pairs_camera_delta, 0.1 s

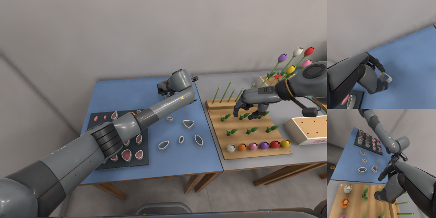R 303 20 546, -1 63 78, -91 -33 25, 19, tips 16 22 124, 26 71 125, 6 44 75, -13 40 67. L 20 -68 771, 0 61 79, 58 64 -50, 15, tips 17 -24 123, 25 -68 125, 6 -44 70, -13 -41 62. Base. Head -2 52. Camera 617, 0 -61 -79

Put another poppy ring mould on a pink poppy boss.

R: position x=+6 y=-1 z=+1 rotation rx=-0.1 ry=+0.7 rz=+0.4 grip=+1 thumb thumb_x=+0 thumb_y=+0 thumb_z=+0 index index_x=+0 index_y=+0 index_z=+0 middle middle_x=+0 middle_y=+0 middle_z=-1 ring ring_x=+0 ring_y=+0 ring_z=+0 | L: position x=-10 y=-2 z=-9 rotation rx=+0.0 ry=+2.7 rz=+3.4 grip=-15 thumb thumb_x=+0 thumb_y=-4 thumb_z=-1 index index_x=+0 index_y=+3 index_z=-1 middle middle_x=+0 middle_y=+0 middle_z=+0 ring ring_x=+0 ring_y=+0 ring_z=+0 | base forward=+0 left=+0 turn_left=+0.0 | head pan=-0.2 tilt=-0.1
